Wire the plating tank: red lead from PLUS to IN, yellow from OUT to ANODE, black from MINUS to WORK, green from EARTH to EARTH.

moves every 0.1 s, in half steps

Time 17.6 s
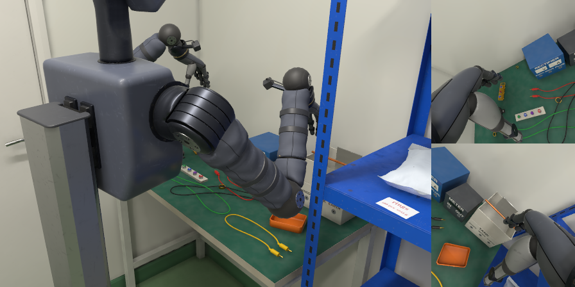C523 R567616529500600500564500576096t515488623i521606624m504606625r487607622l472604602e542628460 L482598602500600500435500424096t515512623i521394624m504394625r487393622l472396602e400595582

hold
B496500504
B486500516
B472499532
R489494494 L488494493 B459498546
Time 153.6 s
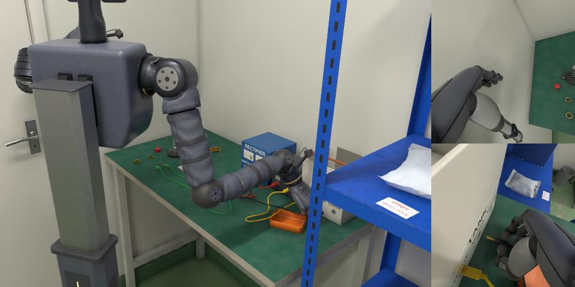C523 R582691543518592534559517421002t518534606i519557608m507545563r490543556l478542551e493645497 L394598667500600500471500404096t515512623i521394624m504394625r487393622l472396602e326595616

R508500507
R504500501
hold
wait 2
R499500502500502500500
R501500504500504500500
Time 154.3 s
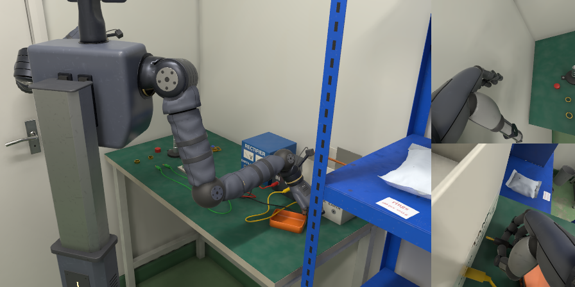C523 R583691544518592533558517421002t518534606i519557608m507545563r490543556l478542551e495645498 L393598667500600500471500404096t515512623i521394624m504394625r487393622l472396602e326595616

R502500505
hold
R505500504
R507500505
R508500507
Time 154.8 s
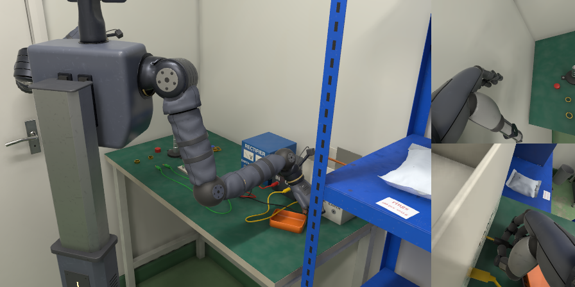C523 R584692545519592533557517420002t518534606i519557608m507545563r490543556l478542551e496646500 L393598667500600500471500404096t515512623i521394624m504394625r487393622l472396602e326595616

R508500507
hold
hold
Rt501508496i502492495
R502500501t501510495i502491494
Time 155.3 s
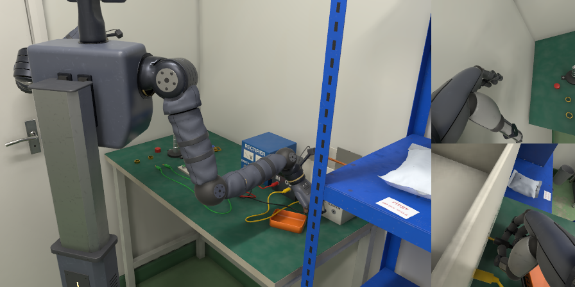C523 R585691546519592533557517420002t518534606i519556608m507545563r490543556l478542551e496645501 L393598667500600500471500404096t515512623i521394624m504394625r487393622l472396602e326595616

Rt501508496i501492495
R504498501500498500500t502512495i502489494
R505496504500494500500
R508496507500498500500t502512494i502489493
R514496514500506500500t501514492i500486490
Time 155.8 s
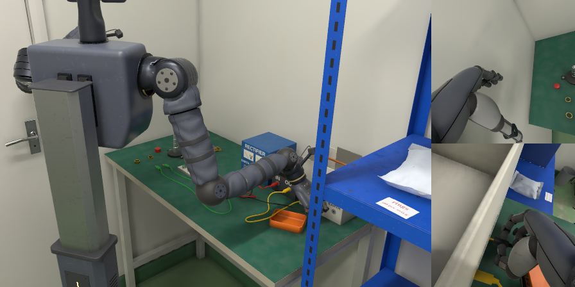C523 R585691546518592534559517421001t519535606i522557608m507545563r490543556l478542551e497645501 L393597667500600500471500404096t515512623i521394624m504394625r487393622l472396602e326595616

R517498517497516501500t502516491i501484488
R519498519497522501500t503518490i502482488
R522498521497524501500t505520488i504481487e529494544
R523498519497522503500t506521487i505480486
R525498520499516502500t505520487
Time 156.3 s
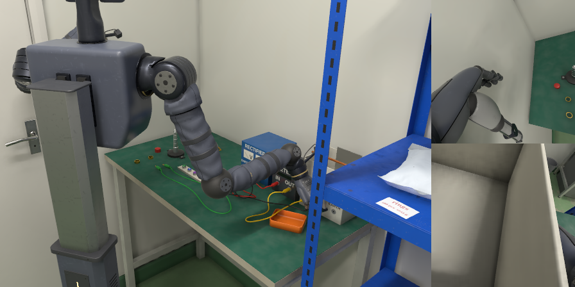C523 R588691548521594527542516411000t514536605i519557607m507545563r490543556l478542551e502645510 L393597667500600500471500404096t515512623i521394624m504394625r487393622l472396602e326595616

R525498520500510500500
R523498519 L506502506
hold
hold
hold
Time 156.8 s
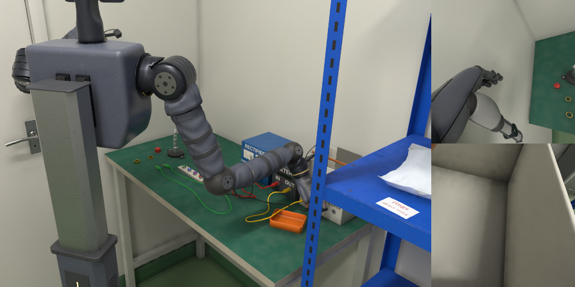C523 R589691549522594526537516409000t510537604i519557607m507545563r490543556l478542551e503644513 L392597667500600500471500404096t515512623i521394624m504394625r487393622l472396602e326595616

R513498511501490498500
R508498507503480497500
R504498501503476497500
R499498497503476497500 L506502502
R495498496503474497500
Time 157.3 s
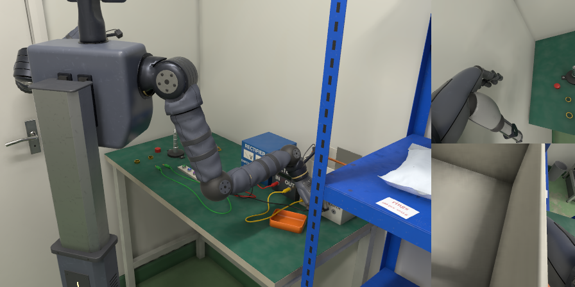C523 R588691549520593532553517417000t513537605i519557607m507545563r490543556l478542551e500645506 L393598667500600500471500404096t515512623i521394624m504394625r487393622l472396602e326595616

R493498495503472497500
R491498495
R492500493500494500500
R493500495500498500500 L497500501
R497500497
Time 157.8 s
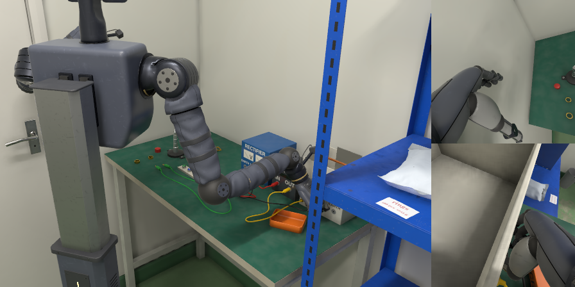C523 R587691548517592535562518424000t516536605i518557608m507545563r490543556l478542551e499645501 L394598668500600500471500404096t515512623i521394624m504394625r487393622l472396602e326595616

L499498497
R497498497 L499498497
Rt502520487
hold
R496500499t502515491i504484490 L496500499
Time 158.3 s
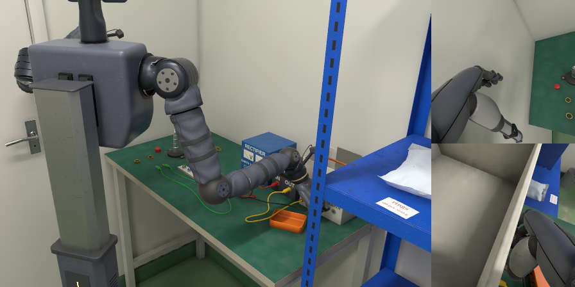C523 R588691548517592535562518424000t515536605i518557608m507545563r490543556l478542551e499645501 L394598667500600500471500404096t515512623i521394624m504394625r487393622l472396602e326595616

Rt501505497i501494497
Rt501499500i500501500
Rt501498500i500502500
Rt501497500i500502500
R497500497t500495501i500503499
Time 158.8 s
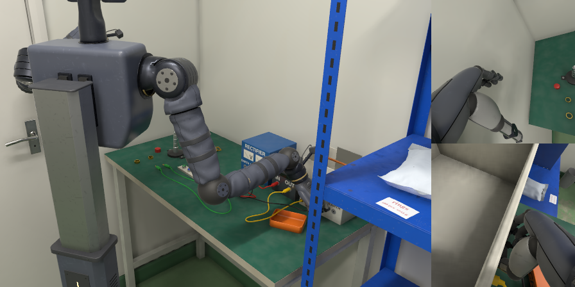C523 R587691548517592535562518423005t516533606i518560608m507545563r490543556l478542551e499645501 L394598667500600500471500404096t515512623i521394624m504394625r487393622l472396602e326595616

Rt500493501i499506499m500499505r500498504l500498504
Rt501496500m500499506l500499503
Rt501499500m500500506r500498507l501498505
Rt501501500m499500506r500500504l500500503
R500498500m499500505r500500504l500500503
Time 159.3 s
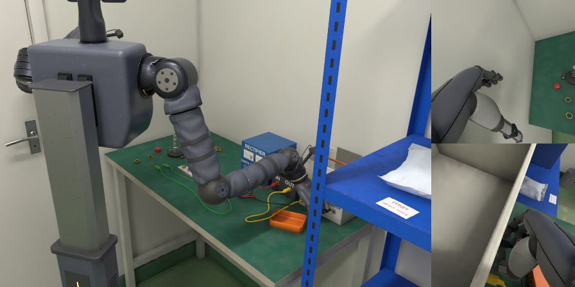C523 R587691548517592535562518423011t517528606i517566607m506544571r490541563l478540556e498645501 L394598667500600500471500404096t515512623i521394624m504394625r487393622l472396602e326595616

R500492500l500500502
R499482497i500499500m500500502r500500502
R494464494r500500502l501500501
R485446488498500499500l501500501e499496478
R470430477495500496500r500499501e491496467
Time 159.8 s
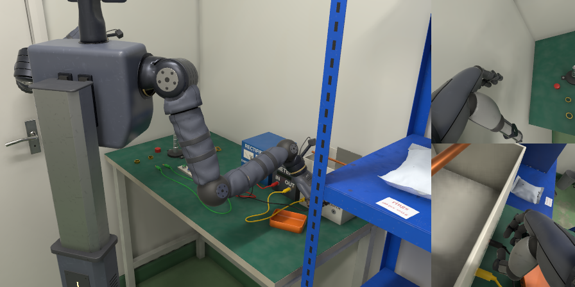C523 R585681546518592534562516423011t517529606i517565608m506544574r490541566l479540558e498644498 L394598667500600500471500404096t515512623i521394624m504394625r487393622l472396602e326595616

R455420465493500495500l500499501e478496460
R448418460493500495500e474496459
R452424463493500495500e479494463 L498500499
R463444472495500496500e486496474
R478466484e493496485
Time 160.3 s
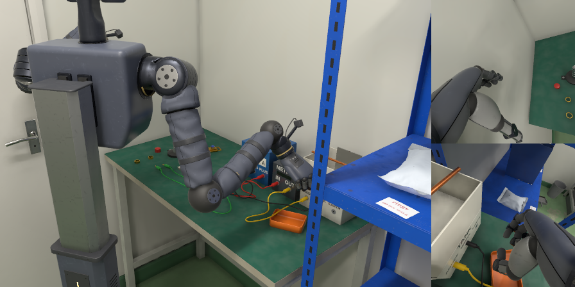C523 R573662537522593529563509423011t517529606i517565608m506544574r490540566l478539559e493643488 L393598667500600500471500404096t515512623i521394624m504394625r487393622l472396602e326595616

R490484492498500499500
hold
hold
hold
R490500509500496500500t500501500
R474500518500492500500
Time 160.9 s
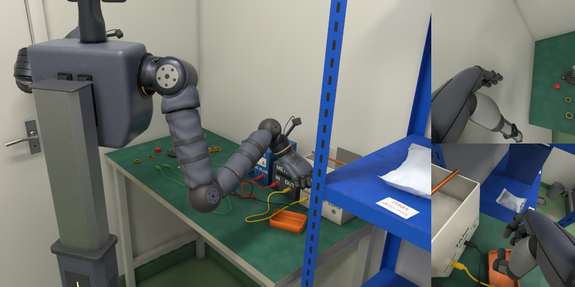C523 R571661537522593529564509423011t517529606i517565608m506544574r490540566l478539559e492643487 L393598667500600500471500404096t515512623i521394624m504394625r487393622l472396602e326595616

R452502534498484499500
R433504550496478499500e476502491
R422504557496474499500e476502491
R417504559498472499500e475504493
R416504561498472499500e478504496
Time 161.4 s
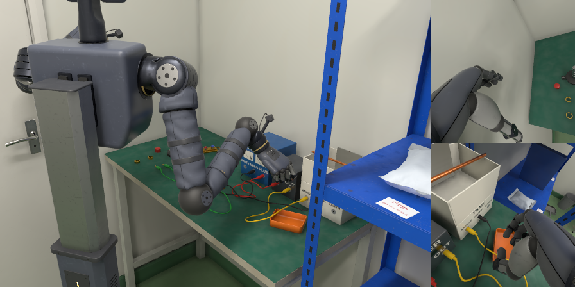C523 R553662550517594531578506438010t517530606i517565608m506544574r490540566l478539559e486644486 L393598667500600500471500404096t515512623i521394624m504394625r487393622l472396602e326595616

R416506561496472499500e481502500
R417506559496472499500e482504504
R417506559498470499500e485506507
R416506561499470497500e500504506
R416506561499472497500e506504513
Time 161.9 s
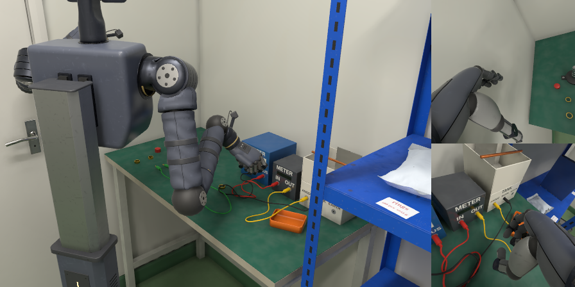C523 R529663567511594532592502461010t517530606i517565608m506544574r490540566l478539559e482645487 L393598667500600500471500404096t515512623i521394624m504394625r487393622l472396602e326595616

R418506562499472497500e512504519
R418508562498472499500e509506527
R417510559498472499500e497510531
R416508561499472497500e490512535
R416508561499472497500e486512540
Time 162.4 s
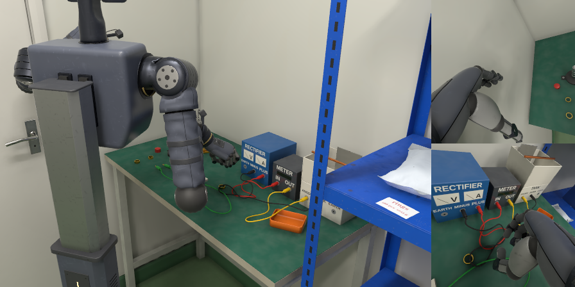C523 R506665584505595532599499487010t517530606i517565608m506544574r490540566l478539559e482647495 L394598667500600500471500404096t515512623i521394624m504394625r487393622l472396602e326595616

R416508561499470497500e483512541
R416508561499470497500e483510543
R417508559499472497500e482508544
R417508559501472498500e481506546
R416508561501472498500e481506546
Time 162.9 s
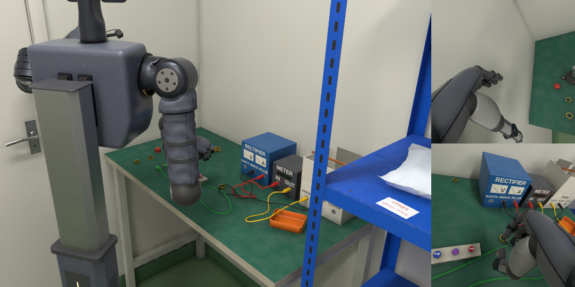C523 R482668600500595531599495514010t517530606i517565608m506544574r490540566l478539559e477650508 L393598667500600500471500404096t515512623i521394624m504394625r487393622l472396602e326595616

R416508561501472498500e478504549
R419508560501472498500e478502549
R420516558499472497500e481500546
R420524558501470496500
R425536554501470496500e503496546
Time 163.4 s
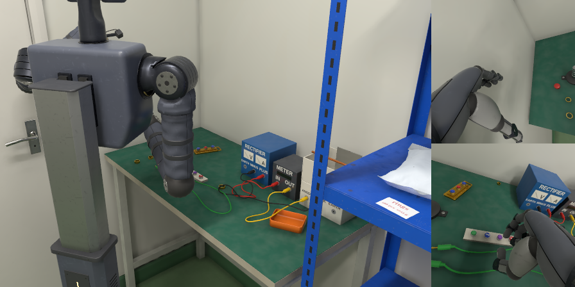C523 R459672617495595530591492540010t517530606i517565608m506544574r490540566l478539559e471650521 L393598667500600500471500404096t515512623i521394624m504394625r487393622l472396602e326595616

R434546548501472498500e517494547
R445554542501474498500e512496536
R454556534501476498500e501496526
R466544524502484501500e498498516
R480528514502490501500
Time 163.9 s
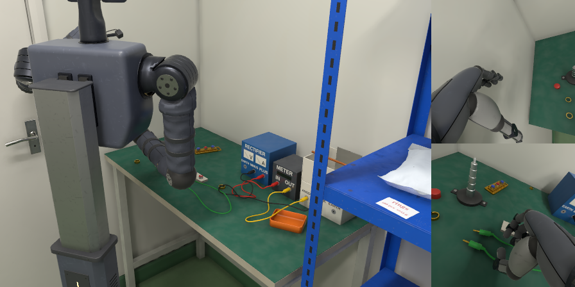C523 R444685628491595529580490559010t517530606i517565608m506544574r490540566l478539559e473649531 L393598667500600500471500404096t515512623i521394624m504394625r487393622l472396602e326595616

R492514505
hold
hold
hold
hold
R495504507
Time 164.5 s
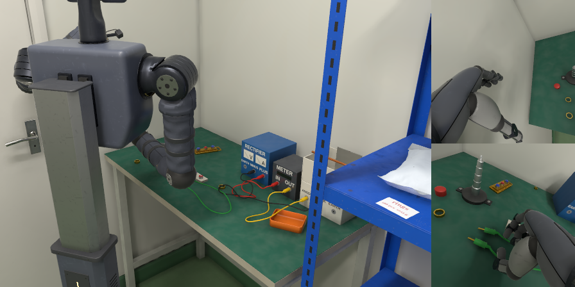C523 R443687629490595529579489561010t517530606i517565608m506544574r490540566l478539559e473649531 L393598667500600500471500404096t515512623i521394624m504394625r487393622l472396602e326595616

R490512516
R481522529500504500500e494490540
R476532536e500484559
R483536530500504500500e504484553
R492536516e508488537
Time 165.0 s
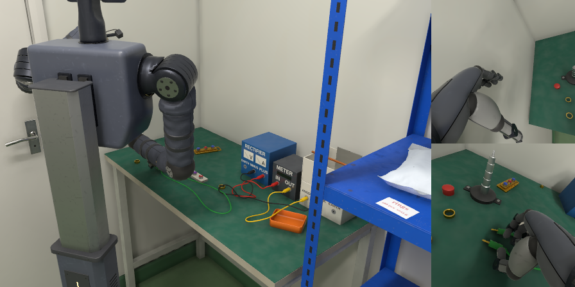C523 R438694636491595530580489559010t517530606i517565608m506544574r490540566l478539559e471646542 L393598667500600500471500404096t515512623i521394624m504394625r487393622l472396602e326595616

R496530505e509492522
R500524500499500502500e508494513
R503516499e507496509
R500510500e507496509
Re506498506
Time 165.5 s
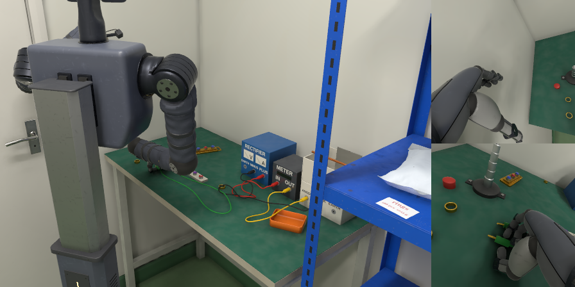C523 R438699637490595530580490558009t517530605i517565608m506544574r490540566l478539559e474644546 L393597667500600500471500404096t515512623i521394624m504394625r487393622l472396602e326595616

R502506501t500499501
Rt500498502
hold
hold
hold
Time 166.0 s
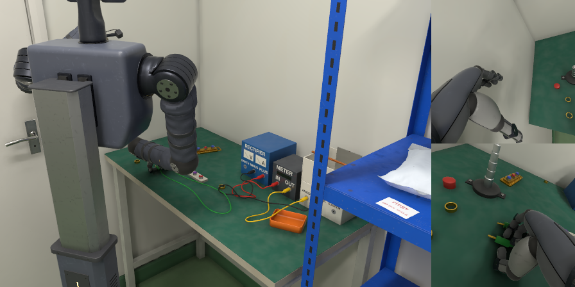C523 R438699637490595530580490559009t517530605i518565607m506544574r490540566l478539559e474644546 L393597667500600500471500404096t515512623i521394624m504394625r487393622l472396602e326595616

R502506501494500506500t500500502i500499500
R502506501489500513500t500501501i500498500
R502504501492500510500t500506498i501494497m500500498r500500498l501500498
Rt501512495i502489494m500500497r500500497
Rt502514494i503487494m500500497r500500497l501500497
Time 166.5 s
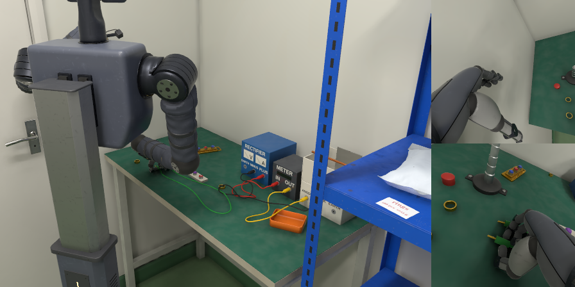C523 R438700637484596524581498559001t518535604i519559605m506544572r490540564l479539558e475644547 L393598667500600500471500404096t515512623i521394624m504394625r487393622l472396602e326595616

Rt501509496i501492497m500500497r500500497
Rt501508497i501492497m500500497r500500497l501500498
Rt500509496i501490496m500500497r500500497l500500498
R501498498t501510495i502489495m500500497r500500497l500500498
R501494498t501511495i502488495m500500497l500500498
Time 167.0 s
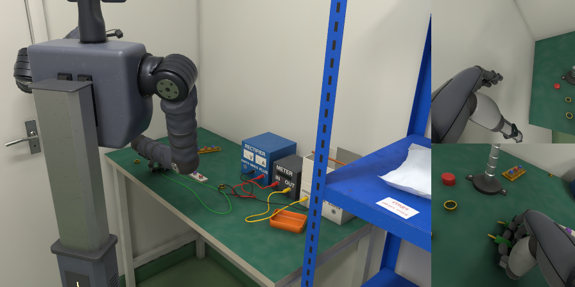C523 R438699636484596525581498559000t518537605i518559606m506544567r490540560l479539554e475644546 L393598667500600500471500404096t515512623i521394624m504394625r487393622l472396602e326595616

R500486500t501512494i502487494m500500497r500501497l500501498
R501474498i503487493m500500497
R508448490m500501498l500501499
R517424476t501513493r499501499l500501499
R533428455e545506469
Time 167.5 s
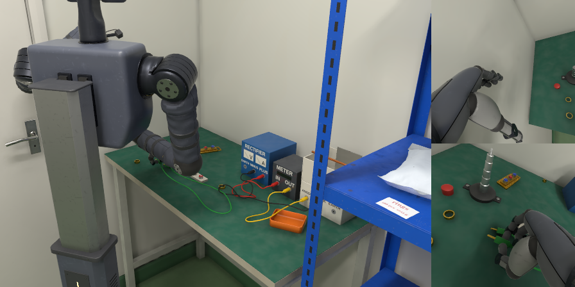C523 R439688634484596525581498559000t518537605i518559607m506544563r490541557l479541552e478645544 L393598667500600500471500404096t515512623i521394624m504394625r487393622l472396602e326595616

R547444434e559508455
R554458422i503487492r500502499l500501499e561508441
R557466418e562504433
R558470417e563498431
R557472418e563492431
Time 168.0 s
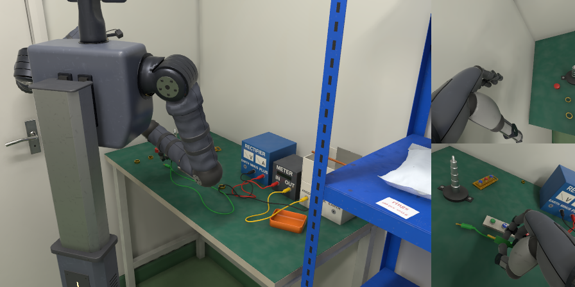C523 R454676613484596525581498559000t518537605i518559607m506545563r490543556l478542551e495646528 L393598667500600500471500404096t515512623i521394624m504394625r487393622l472396602e326595616

R556472422e560486432
R551474429e555482437
R537482445e540484453
R523490466
R511494487
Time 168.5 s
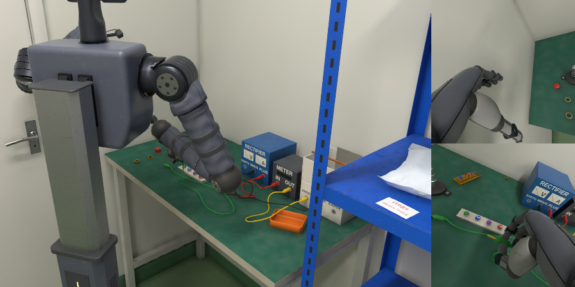C523 R466670597484596525581498559000t518537605i518559607m506545563r490543556l478542551e508642513 L394597667500600500471500404096t515512623i521394624m504394625r487393622l472396602e326595616

R503498499
hold
hold
R503500499
R512498491499504502500
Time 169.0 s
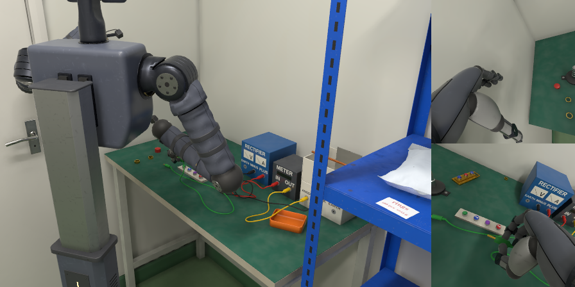C523 R466670596484596525581498559000t518537605i518559607m506545563r490543556l478542551e509642513 L393598667500600500471500404096t515512623i521394624m504394625r487393622l472396602e326595616

R528494480499510504500
R551490465495520507500
R573488452495526509500e539472450
R585486446497530509500e549460441
R591484443498532510500e549452435
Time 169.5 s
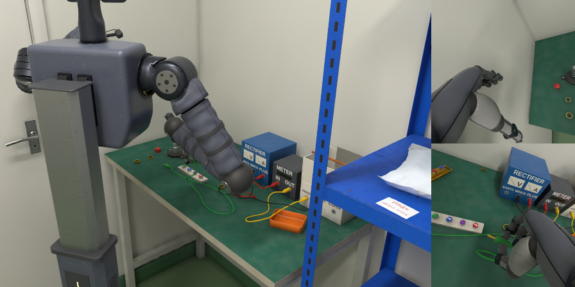C523 R482667586482595525591506542000t518537605i518559607m506545563r490543556l478542551e517636501 L393598667500600500471500404096t515512623i521394624m504394625r487393622l472396602e326595616

R589486441498532510500e550446433
R589488441496532511500e550436433
R589490441498532512500e550422433
R589490441498534510500e550412433
R592494440498534510500
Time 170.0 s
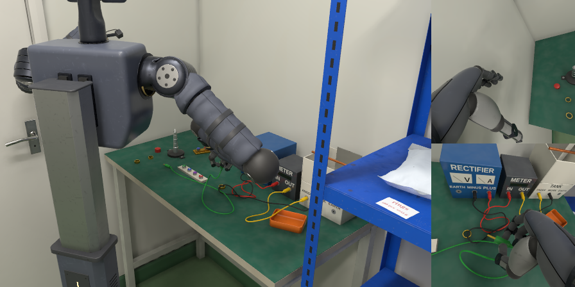C523 R507664570480594529598517512000t518537605i518559607m506545563r490543556l478542551e531616483 L393598667500600500471500404096t515512623i521394624m504394625r487393622l472396602e326595616

R592496440500532511500
R589498443503532510500
R585500446503532510500e479444429
R589500443501532509500e432498416
R593500438501532509500e402534418
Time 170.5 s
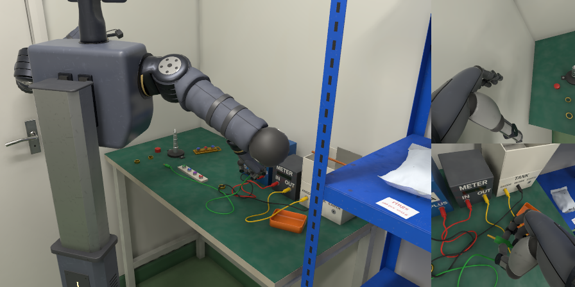C523 R531663555480591537595528483000t518537605i518559607m506545563r490543556l478542551e529598463 L394598667500600500471500404096t515512623i521394624m504394625r487393622l472396602e326595616

R593500436504534508500e397550437
R591502437505534508500e407558464
R589506441505532508500e417566487
R587510442505532508500e441558504
R584514443505532508500
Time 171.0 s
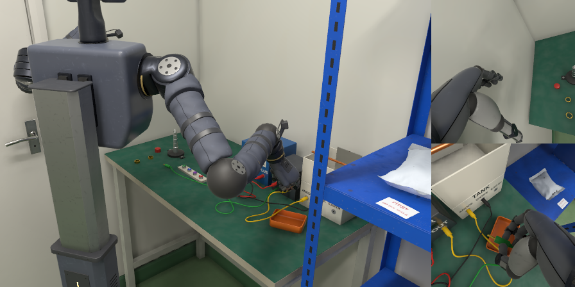C523 R556664538485587547582538457000t518537605i518559607m506545563r490543556l478542551e505613454 L393598667500600500471500404096t515512623i521394624m504394625r487393622l472396602e326595616

R582516444506530506500
R577520447506530506500
R570526453506530506500t501512494i503486491
R556540469505526504500e508514518
R540554484505522504500e507518522
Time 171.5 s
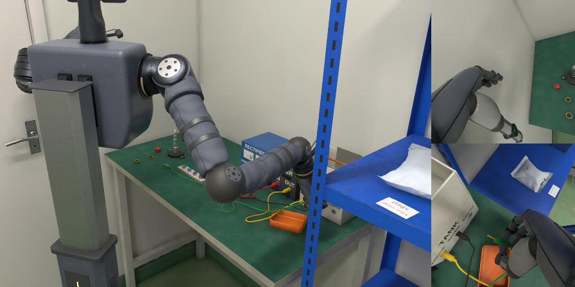C523 R576672526493583555564546439000t518537605i518558607m506545563r490543556l478542551e506617458 L394597667500600500471500404096t515512623i521394624m504394625r487393622l472396602e326595616

R523562495503518503500e502526524
R512560502504514501500e498528525
R510552508502510501500e500524523
R513540511502508501500e508520524
R513522511
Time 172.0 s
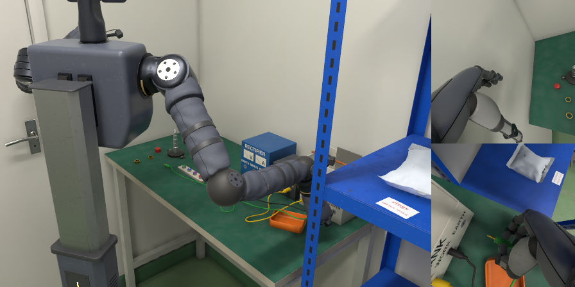C523 R581687527498581559555550433000t518537605i518558607m506545563r490543556l478542551e506623464 L393598667500600500471500404096t515512623i521394624m504394625r487393622l472396602e326595616

R510508508500502500500
R505500504
R502498501
hold
R500500500
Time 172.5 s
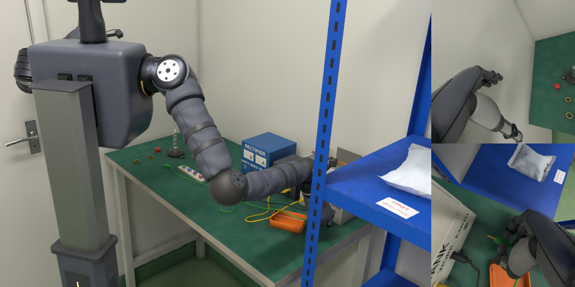C523 R583687528498581559555550433000t518537605i518558607m506545563r490543556l478542551e508624466 L393598667500600500471500404096t515512623i521394624m504394625r487393622l472396602e326595616

hold
R505504504
R510508508
R518512515500498500500
R525516520498496499500
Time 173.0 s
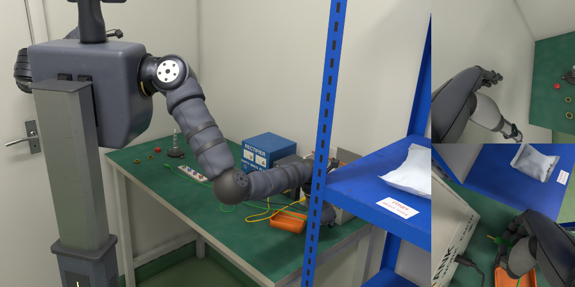C523 R586690530497581559555550433000t518537605i518558607m506545563r490543556l478542551e510625468 L393598667500600500471500404096t515512623i521394624m504394625r487393622l472396602e326595616

R527514520
R524510517
R517504512
R510500508500500500500
R503498503
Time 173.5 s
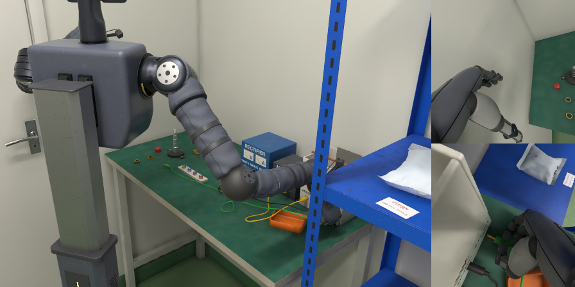C523 R591692534497581558556550434000t518537605i518558607m506545563r490543556l478542551e515625474 L393598667500600500471500404096t515512623i521394624m504394625r487393622l472396602e326595616

hold
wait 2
R502500501
R506500502501498503500
R509500505
R508500507
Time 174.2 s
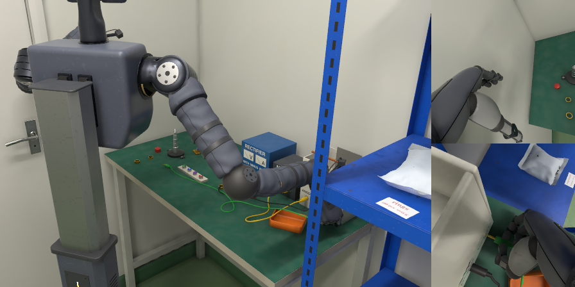C523 R592692535495581559556551434000t518537605i518558607m506545563r490543556l478542551e516625475 L393598667500600500471500404096t515512623i521394624m504394625r487393622l472396602e326595616

R508500507
R508500507
R508498507
hold
hold
